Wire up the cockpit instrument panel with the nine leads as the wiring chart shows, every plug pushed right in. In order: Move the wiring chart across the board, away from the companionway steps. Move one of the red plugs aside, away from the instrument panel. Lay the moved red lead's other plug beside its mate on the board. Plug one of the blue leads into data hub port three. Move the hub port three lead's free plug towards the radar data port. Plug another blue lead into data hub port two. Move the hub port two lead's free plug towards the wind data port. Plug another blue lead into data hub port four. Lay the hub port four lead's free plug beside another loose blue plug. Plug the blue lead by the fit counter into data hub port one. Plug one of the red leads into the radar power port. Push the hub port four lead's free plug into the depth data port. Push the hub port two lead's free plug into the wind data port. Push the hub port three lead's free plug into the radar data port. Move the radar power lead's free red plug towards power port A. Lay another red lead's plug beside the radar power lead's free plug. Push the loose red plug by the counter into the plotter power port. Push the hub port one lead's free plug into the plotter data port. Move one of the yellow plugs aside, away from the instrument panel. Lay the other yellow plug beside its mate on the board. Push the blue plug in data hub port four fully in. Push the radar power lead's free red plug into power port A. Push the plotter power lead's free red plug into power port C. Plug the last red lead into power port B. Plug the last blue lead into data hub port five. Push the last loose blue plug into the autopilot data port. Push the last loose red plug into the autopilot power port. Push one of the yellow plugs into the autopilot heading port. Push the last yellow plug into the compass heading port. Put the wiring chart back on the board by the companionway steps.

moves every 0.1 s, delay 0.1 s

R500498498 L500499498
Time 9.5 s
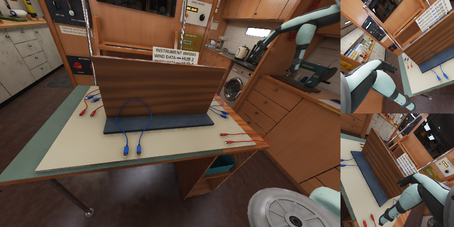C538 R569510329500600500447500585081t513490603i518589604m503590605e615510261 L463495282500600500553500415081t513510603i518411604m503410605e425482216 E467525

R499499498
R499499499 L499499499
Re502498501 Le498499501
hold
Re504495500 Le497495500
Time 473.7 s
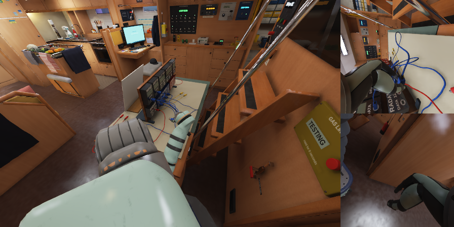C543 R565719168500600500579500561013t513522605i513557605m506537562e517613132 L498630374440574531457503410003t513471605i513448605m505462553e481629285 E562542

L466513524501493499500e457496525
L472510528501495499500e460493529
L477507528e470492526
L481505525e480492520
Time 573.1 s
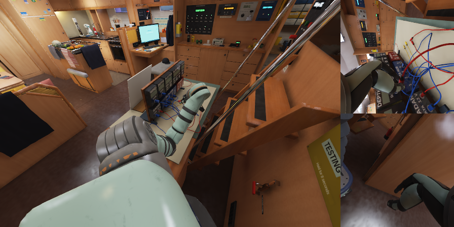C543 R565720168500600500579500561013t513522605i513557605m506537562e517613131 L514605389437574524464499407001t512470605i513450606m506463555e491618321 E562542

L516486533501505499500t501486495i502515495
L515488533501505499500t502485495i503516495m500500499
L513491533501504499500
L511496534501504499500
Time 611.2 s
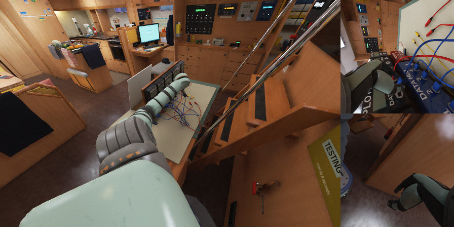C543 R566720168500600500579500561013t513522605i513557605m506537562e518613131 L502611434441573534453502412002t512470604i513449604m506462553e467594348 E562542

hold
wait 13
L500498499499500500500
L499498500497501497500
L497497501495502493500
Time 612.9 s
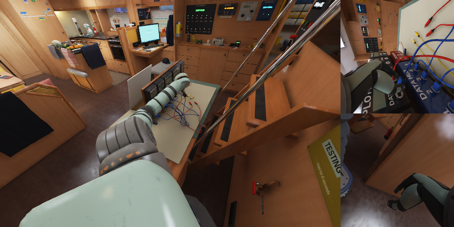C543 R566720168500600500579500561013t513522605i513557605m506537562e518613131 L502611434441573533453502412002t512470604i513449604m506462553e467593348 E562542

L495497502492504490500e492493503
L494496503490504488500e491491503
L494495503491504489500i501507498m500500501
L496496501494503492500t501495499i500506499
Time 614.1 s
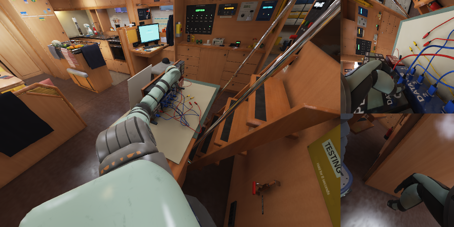C543 R566720168500600500579500561013t513522605i513557605m506537562e518613131 L500611435461589522446497416002t513471604i513449605m506462553e463590349 E562542

hold
hold
hold
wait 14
L500497499498501497500
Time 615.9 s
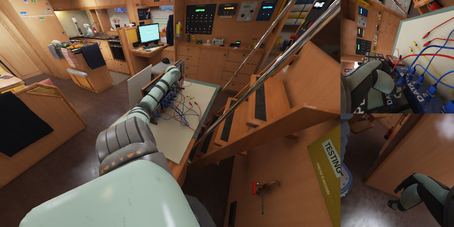C543 R566720168500600500579500561013t513522605i513557605m506537562e518613131 L500611435461589522446497416003t513471604i513450605m506462553e463590349 E562542

L499497499497501494500
L499497500497500493500t500493498i501507498
L500497500497501494500
L500497499498501496500
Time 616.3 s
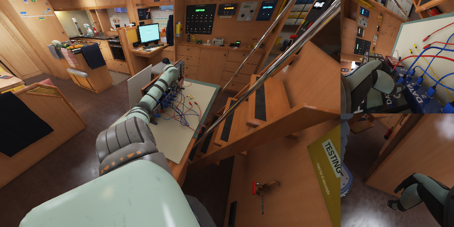C543 R566720168500600500579500561013t513522605i513557605m506537562e518613131 L500611435467593519445498416002t513471604i513450605m506462553e463589349 E562542

hold
hold
hold
hold
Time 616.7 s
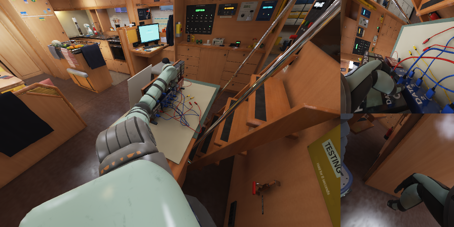C543 R566720168500600500579500561013t513522605i513557605m506537562e518613131 L500610435471594518445499417002t512471604i513450605m506462553e463589349 E562542

hold
hold
hold
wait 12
L499498500500499499500
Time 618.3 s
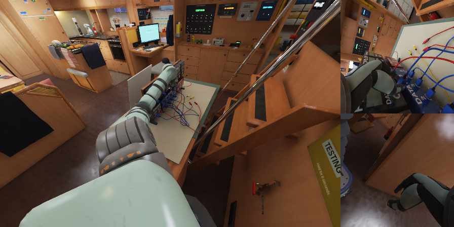C543 R566720168500600500579500561013t513522605i513557605m506537562e518613131 L500610435471594518445499417002t512471604i513450605m506462553e463589349 E562542

L497498501500498497500
L496498501500498497500
L495498501
L495498501
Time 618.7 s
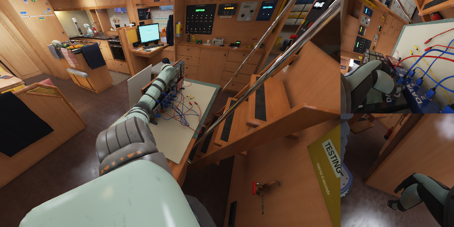C543 R566720168500600500579500561013t513522605i513557605m506537562e518613131 L499610436474595517447500415002t512471604i513450605m506462553e462589349 E562542

L496498501
L497498501
L497498501t501492498i501508497m500500499
hold
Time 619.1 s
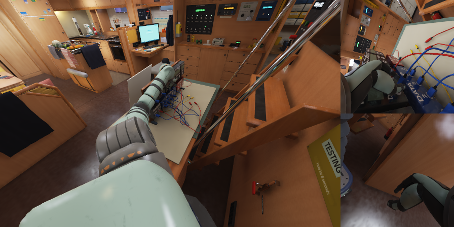C543 R565720168500600500579500561013t513522605i513557605m506537562e517613131 L497610437474595517447500415003t514471604i513449605m506462553e461589349 E562542

Lt499490497i502510496
Lt499491498i501508498
Lt499492498i501507498
Lt499490497i501509497
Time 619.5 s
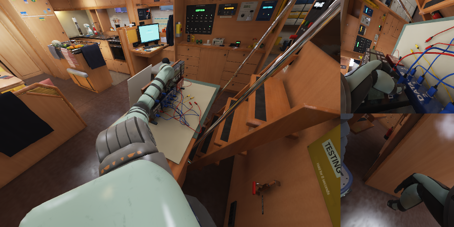C543 R566720168500600500579500561013t513522605i513557605m506537562e518613131 L497610437474595517447500415004t514472605i513449605m506462553e461589349 E562542

Lt499488496i502512496
Lt499489497i502510497
Lt500483494i503516494m500500501
L499498499t501477491i504521491
L497498499t500478491i503520491m499500500
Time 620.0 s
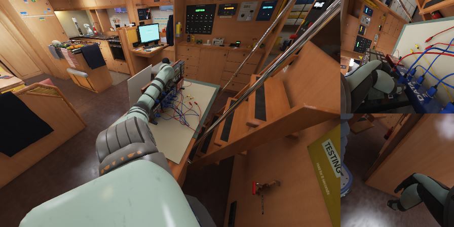C543 R566720168500600500579500561013t513522605i513557605m506537562e518613131 L497610437474595517447500415004t514472605i514449605m506462553e461589349 E562542

L495499501t500479492i503519492m500500499
L493499502t501476489i504523489
L493499503t501472487i502526487
L492500503t502469484i506529484
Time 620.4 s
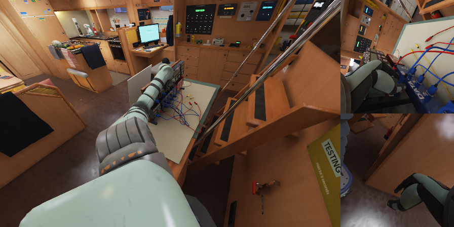C543 R565720168500600500579500561013t513522605i513557605m506537562e517613131 L495610437474595517447500415003t514471605i513449605m505462552e460589350 E562542

L492500503t502466482i507532481
L492500503500499500500t502463479i507535478
L492500502
L492500502
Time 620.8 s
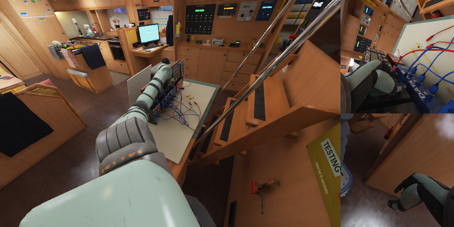C543 R565720168500600500579500561013t513522605i513557605m506537562e517613132 L493610438474595517447501415003t515471605i514449605m506462552e459588350 E562542

Lt501464479
L495500502
L497500501
hold
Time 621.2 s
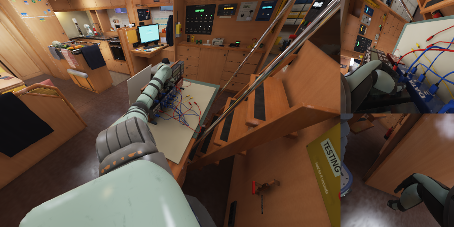C543 R565720168500600500579500561013t513522605i513557605m506537562e516613132 L493610438474595517447501415002t516471605i514449605m506462552e459588350 E562542

hold
hold
hold
hold
hold
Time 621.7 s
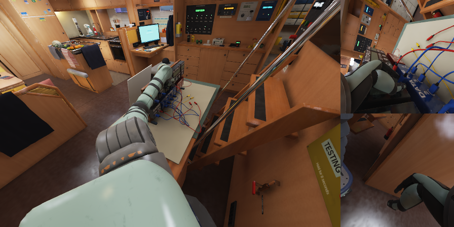C543 R565720168500600500579500561013t513522605i513557605m506537562e517613131 L494610438474595517447501415002t515471605i514449605m506462552e460588350 E562542

L497499501
hold
L495499502
L494499503
L493500503t500464479i507535477
L492500503
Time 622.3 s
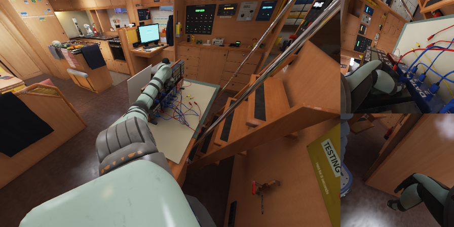C543 R565720168500600500579500561013t513522605i513557605m506537562e517613132 L493610439474595517447501415002t515471605i514449605m506462552e460588350 E562542

hold
hold
L495500502
L497500501
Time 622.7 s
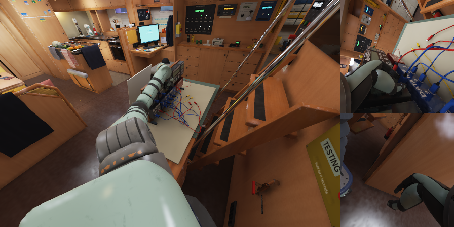C543 R565720168500600500579500561013t513522605i513557605m506537562e517613132 L493610439474595517447501415002t515471605i514449605m506462552e459588350 E562542

hold
hold
hold
L498499500
L500499499t500472486i505528485
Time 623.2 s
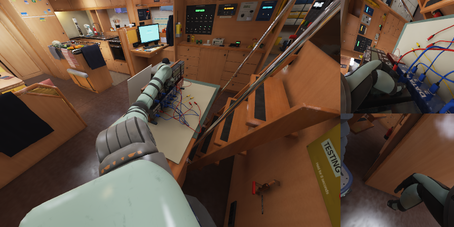C543 R565720168500600500579500561013t513522605i513557605m506537562e517613132 L493610439474595517447501415002t515471605i514449605m506462552e460588350 E562542

Lt500490497i502511497
Lt501500500i500499500
Lt501501500i500499500
Lt500502500i500499500
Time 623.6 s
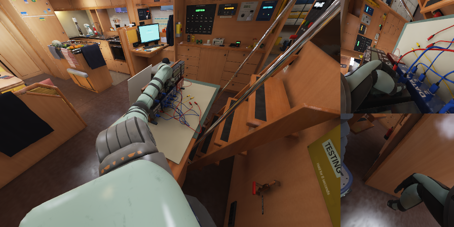C543 R566720168500600500579500561013t513522605i513557605m506537562e518613131 L494610438474595517447501415004t514472605i514448605m506462552e460588350 E562542

Lt500502500i500499500
Lt500506500i500496500m500500502
Lt499506500i500494500m500501505
Lt498504500i499496500
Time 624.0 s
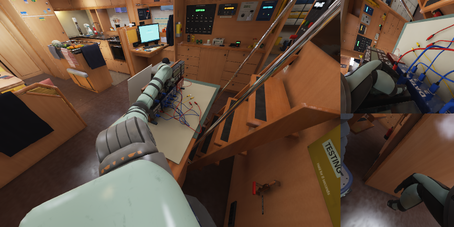C543 R566720168500600500579500561013t513522605i513557605m506537562e518613131 L494611438474595517447500415010t515476605i514444605m506462553e460588349 E562542

Li499500500m500500505
L501497499t499500500m500500505
L503494498m500500505
L506490496m500501503
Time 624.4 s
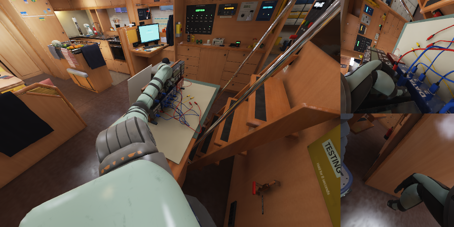C543 R566720168500600500579500561013t513522605i513557605m506537562e518613131 L494610438474595517447500415013t513479605i513443605m506463560e460588349 E562542

L511485493501500502500m499500502
L517483490502499504500
L527484485505498509500
L536487481508497515500
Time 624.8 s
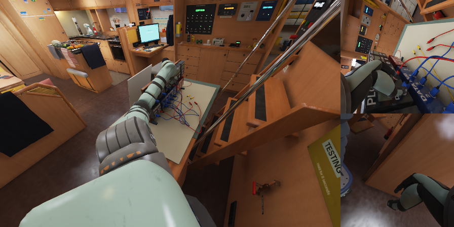C543 R566719168500600500579500561013t513522605i513557605m506537562e518613131 L500605435469593519448500415013t513479605i513443605m505463562e462588350 E562542

L540489480509496517500
L540491480509496517500
L532492484508497514500
L521493489506498510500
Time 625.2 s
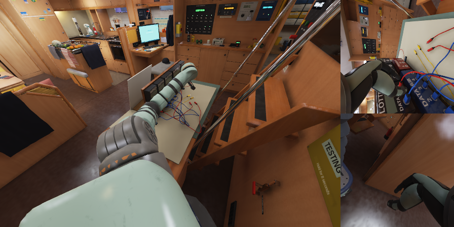C543 R565720168500600500579500561013t513522605i513557605m506537562e517613131 L516600427446579529453500412013t513479605i513443605m505463562e473589351 E562542

L510496494503499505500
hold
L499499499
hold
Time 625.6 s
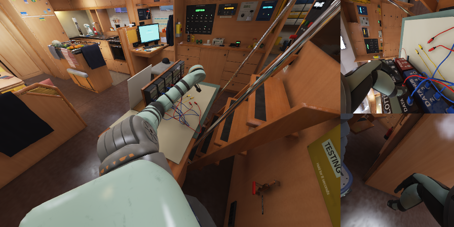C543 R565720168500600500579500561013t513522605i513557605m506537562e517613131 L520599425440574531454500411013t513479605i513443605m505463562e479590350 E562542

hold
hold
L502497491
L503496482
L505494470
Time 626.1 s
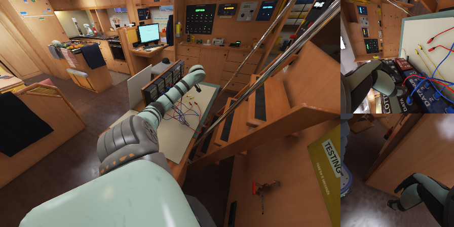C543 R566720168500600500579500561013t513522605i513557605m506537562e517613131 L520599423441574531454500411013t513479605i513443605m505463562e479591350 E562542

L507492459
L504496454500498501500
L498501453499497501500
L490509454499495501500
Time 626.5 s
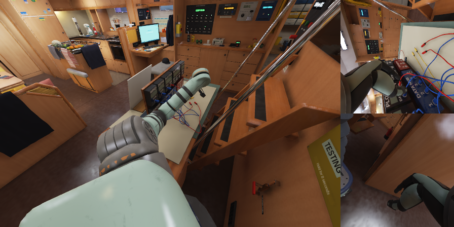C543 R566720168500600500579500561013t513522605i513557605m506537562e518613131 L522597410441574531454501411013t513479605i513443605m505463562e482600343 E562542

L483516456500494501500
L479520458500493501500e492529467
L476522460499493501500
L473524463499493501500
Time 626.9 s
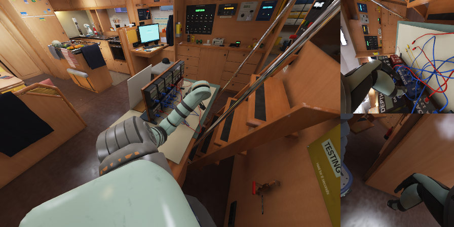C543 R565720168500600500579500561013t513522605i513557605m506537562e517613131 L517603390439574528459501409013t513478605i513443605m505463562e480614330 E562542

L471525466499493501500
L468527471499494500500
L465528475499495500500e459509471
L465527477500495501500e456503474
